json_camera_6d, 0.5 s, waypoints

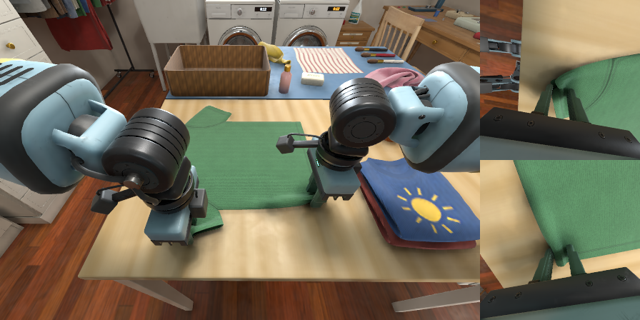R 159 75 415, 0 66 75, 0 -75 66, 27. L -97 130 365, 0 67 74, 1 -74 67, 29. Base. Camera 1173, 0 -67 -74
{"right": {"position": [0.159, 0.075, 0.415], "rotation": [-1.000, 0.000, 0.005, 0.003, -0.750, 0.661], "gripper": 0.027}, "left": {"position": [-0.097, 0.130, 0.365], "rotation": [-1.000, -0.007, 0.007, 0.010, -0.741, 0.671], "gripper": 0.029}, "base": [0.000, 0.000, 0.000]}

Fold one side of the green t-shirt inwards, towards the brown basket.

{"right": {"position": [0.159, 0.073, 0.420], "rotation": [-1.000, 0.001, 0.004, 0.002, -0.746, 0.666], "gripper": 0.018}, "left": {"position": [-0.096, 0.127, 0.371], "rotation": [-1.000, -0.007, 0.012, 0.013, -0.738, 0.675], "gripper": 0.020}, "base": [0.000, 0.000, 0.000]}
